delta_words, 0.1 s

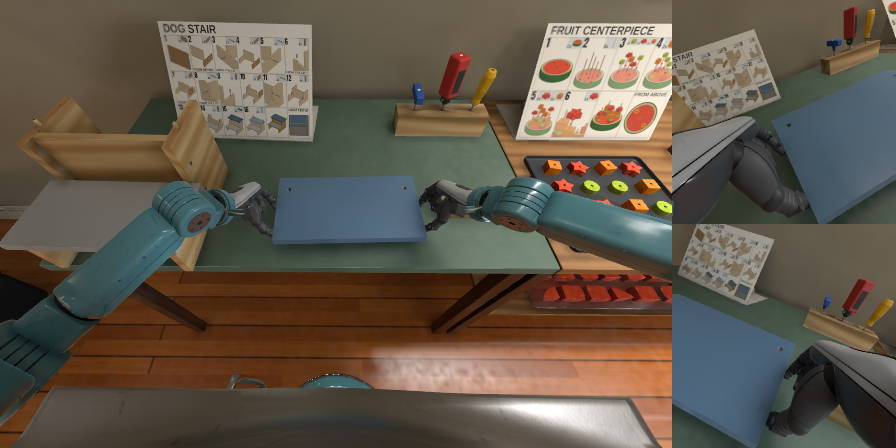R 203 514 368, -40 92 0, 1 1 100, 33, tips 9 16 123, 12 85 125, 6 44 72. L -148 514 363, 40 92 1, 3 0 -100, 40, tips 14 -8 124, 14 -83 125, 6 -44 74. Base. Camera 1371, 0 83 56, 100 0 0

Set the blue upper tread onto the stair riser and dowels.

R left 19 up 13 near 3 ccw 2 tipleft 2 close 11t507504501i504489500m500500498 L right 15 up 14 near 2 cw 1 tipright 2 close 18t502489500i502508500m500500497 B500500500
